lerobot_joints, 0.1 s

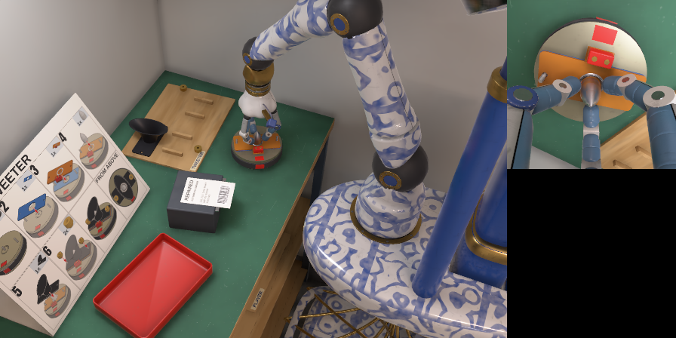R joints 8 20 -13 119 7 41 -39, 426 -123 885, 0 1 -100, 97 24 0, 26, tips 0 -21 147, 18 10 147, -18 10 147. Torso joints 493. Base. Camera 27 888 1946, 25 -63 -74, -92 -39 1
{"j1.pos": 8.1, "j2.pos": 20.3, "j3.pos": -12.6, "j4.pos": 119.4, "j5.pos": 7.3, "j6.pos": 41.3, "j7.pos": -39.1, "grip.pos": 18, "thumb_x.pos": 0.0, "thumb_y.pos": -21.0, "thumb_z.pos": 147.2, "index_x.pos": 18.3, "index_y.pos": 10.4, "index_z.pos": 146.7, "middle_x.pos": -18.3, "middle_y.pos": 10.1, "middle_z.pos": 146.6, "t1.pos": 493.2, "forward.pos": 0.0, "left.pos": 0.0, "turn_left.pos": 0.0}

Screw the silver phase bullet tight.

{"j1.pos": 14.2, "j2.pos": 19.7, "j3.pos": -5.5, "j4.pos": 119.5, "j5.pos": 3.9, "j6.pos": 41.1, "j7.pos": -67.0, "grip.pos": 18, "thumb_x.pos": 0.0, "thumb_y.pos": -20.3, "thumb_z.pos": 147.0, "index_x.pos": 18.5, "index_y.pos": 10.3, "index_z.pos": 147.0, "middle_x.pos": -17.5, "middle_y.pos": 10.4, "middle_z.pos": 146.5, "t1.pos": 493.2, "forward.pos": 0.0, "left.pos": -0.1, "turn_left.pos": 0.0}
